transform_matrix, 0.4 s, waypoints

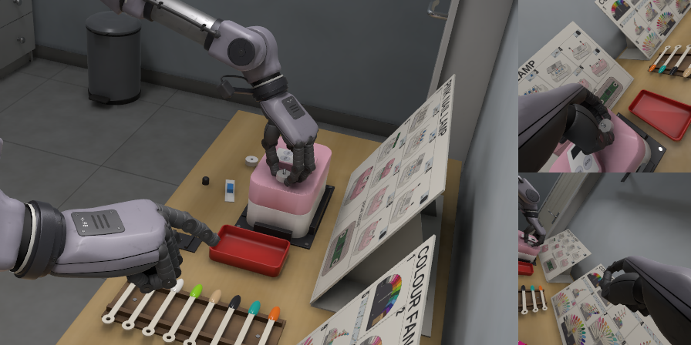R 329 -200 293, 35 33 -88, 64 60 48, 0, tips 32 78 95, 26 110 122, 5 41 64, -11 37 59, -27 36 54. L 328 323 116, -1 -1 -100, -93 36 1, 18, tips 14 -31 124, 22 -64 125, 5 -65 125, -12 -42 56, -28 -39 51. Base. Camera 537 -690 759, -20 82 -53, 95 30 10
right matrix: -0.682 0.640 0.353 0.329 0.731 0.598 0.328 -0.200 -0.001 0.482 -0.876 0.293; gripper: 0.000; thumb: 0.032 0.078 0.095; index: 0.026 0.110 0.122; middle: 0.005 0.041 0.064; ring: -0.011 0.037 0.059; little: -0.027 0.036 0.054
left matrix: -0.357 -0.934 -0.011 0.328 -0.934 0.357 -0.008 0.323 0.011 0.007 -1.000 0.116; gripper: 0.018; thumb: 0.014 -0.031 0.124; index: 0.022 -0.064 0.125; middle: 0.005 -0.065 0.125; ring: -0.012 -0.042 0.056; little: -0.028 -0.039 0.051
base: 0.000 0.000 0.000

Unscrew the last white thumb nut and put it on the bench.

right matrix: -0.682 0.640 0.354 0.329 0.732 0.598 0.327 -0.200 -0.002 0.482 -0.876 0.293; thumb: 0.032 0.079 0.095; index: 0.027 0.110 0.122; ring: -0.011 0.037 0.058
left matrix: 0.370 -0.929 -0.005 0.329 -0.929 -0.370 0.000 0.322 -0.002 0.005 -1.000 0.116; gripper: 0.004; thumb: 0.018 -0.057 0.114; index: 0.021 -0.051 0.121; middle: 0.005 -0.052 0.119; ring: -0.012 -0.043 0.055; little: -0.028 -0.040 0.051
